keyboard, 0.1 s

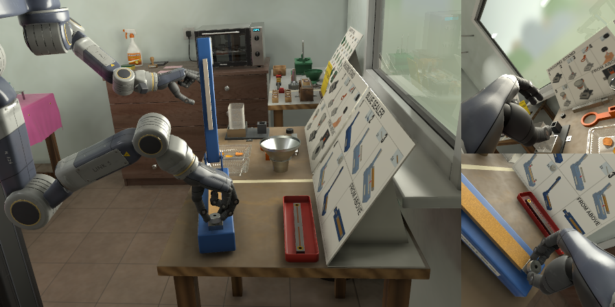R -66 468 816, -1 100 0, 95 1 32, 18, tips 15 28 124, 24 61 125, 6 62 124, -10 43 56, -22 42 51. L -133 334 1380, 67 71 21, -68 70 -22, 47, tips 15 -16 124, 23 -77 126, 6 -78 126, -10 -40 66, -22 -39 59. Base. Camera 554, -3 37 93, 100 7 0

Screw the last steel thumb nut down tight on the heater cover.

R> e11 x15 L> x1
